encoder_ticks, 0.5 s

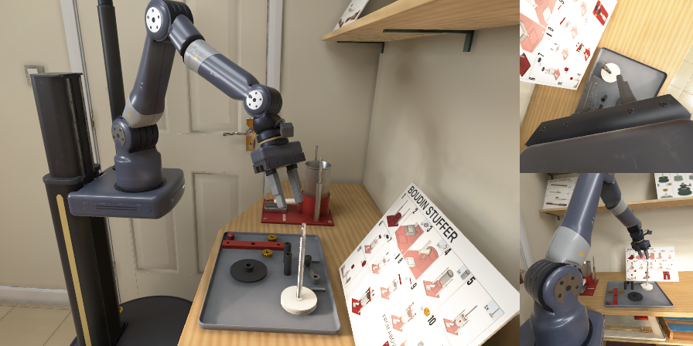R joints 32 36 79 -13 39 -154, 537 -335 251, 30 -35 -89, -77 -64 0, 38. Torso joints 555. Base. Camera 507 -1006 546, -5 94 -33, 100 6 2
2412,2463,2948,1899,2487,300,38,555,0,0,2048

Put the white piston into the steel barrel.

2413,2479,2949,1889,2467,310,38,555,0,0,2048
